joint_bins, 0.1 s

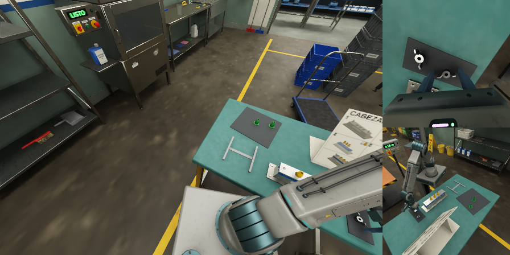R joints 61 42 -22 102 24 41 -14, 176 -504 24, 1 1 -100, -99 -14 -1, 59. Torso joints 563. Base. Camera -2 163 688, 62 11 -78, 17 -98 0

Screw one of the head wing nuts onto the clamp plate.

128 128 128 128 128 128 128 137 128 128 128 128
